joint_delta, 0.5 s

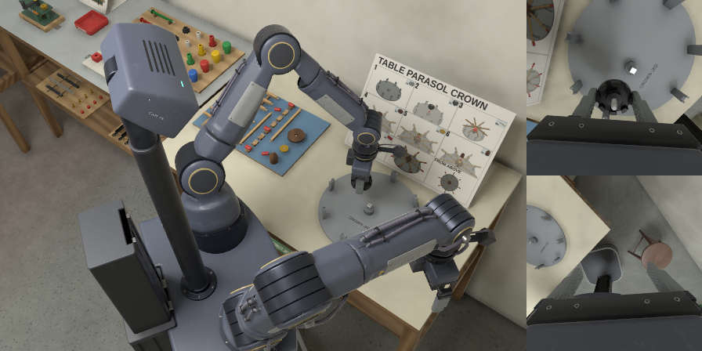R joints 1 8 6 100 -21 75 19, 404 -262 331, 0 0 -100, -15 -99 0, 110. L joints -4 45 3 98 -33 44 -5, 484 156 98, 0 0 -100, -60 -80 0, 58. Torso joints 588. Base. Camera 3 -648 1364, 15 59 -80, 94 -34 -8

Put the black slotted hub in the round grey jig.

R500500500500501500499500 L455566503472481479571490 B500500500
